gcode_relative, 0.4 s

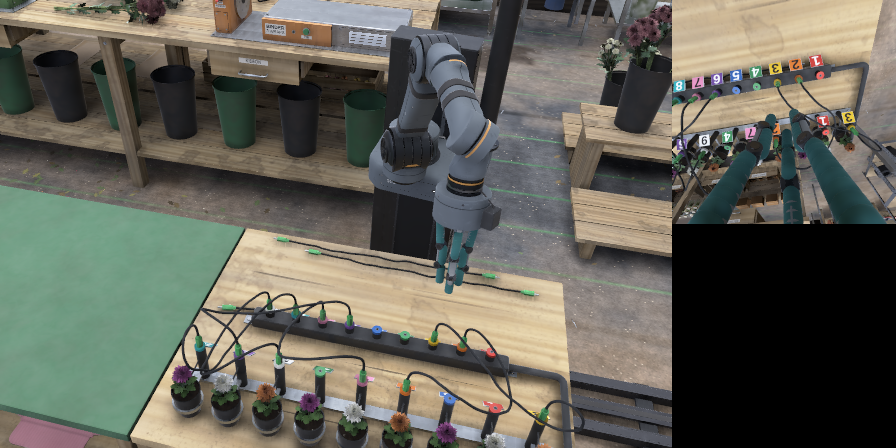R 553 209 1046, 17 4 -98, -64 76 -8, 26. Base. Camera 1415 286 1861, -73 -27 -63, -36 93 2

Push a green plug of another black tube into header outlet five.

G91 G1 X-46.6 Y-77.0 Z-10.9 A-14.3 B4.3 C4.4 S26.0
